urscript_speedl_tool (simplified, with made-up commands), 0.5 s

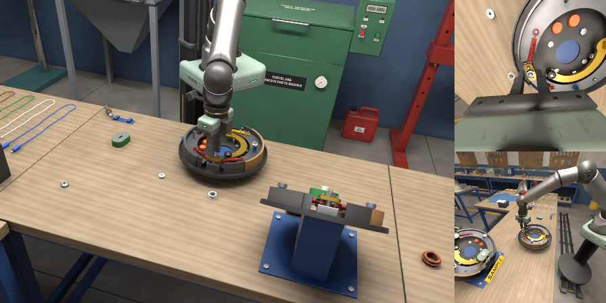R 4 605 895, 0 100 0, 52 0 85, 24. Base. Camera 1507, 4 56 83, 100 -7 0

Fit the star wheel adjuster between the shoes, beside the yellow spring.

speedl(in_tool([0.191, 0.033, -0.021, 0.01, 0.00, -0.39]), a=5)
rq_move(207)
set_base([0.000, 0.000, 0.000])
